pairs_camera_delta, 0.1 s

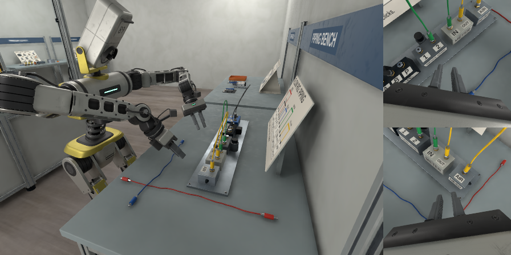R -43 96 728, 60 66 45, 50 13 -85, 21. L 45 -6 949, 36 93 -11, -92 34 -18, 21. Base. Camera 497, -2 -91 -42

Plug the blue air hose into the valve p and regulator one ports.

R: position x=-22 y=+8 z=-17 rotation rx=-5.3 ry=-6.8 rz=+4.3 grip=+14 | L: position x=-14 y=-2 z=+5 rotation rx=+8.0 ry=+2.9 rz=+2.9 grip=+15 | base forward=+0 left=+0 turn_left=+0.0
